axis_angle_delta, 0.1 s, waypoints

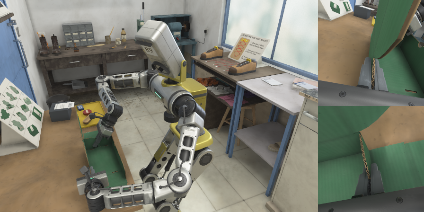R 450 -39 858, 59 1 -81, 1 -100 0, 2. L 498 164 881, 1 -98 -22, -100 -1 0, 3. Base. Camera 488 925 1563, -33 -81 -48, -92 39 -1

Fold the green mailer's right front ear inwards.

right position: 0.0 0.0 0.0; rotation: 0.32 -0.44 -0.84 0.2; gripper: 0.0
left position: 0.0 0.0 0.0; rotation: -0.95 0.02 0.32 0.4; gripper: 1.8
base: 0.0 0.0 0.0
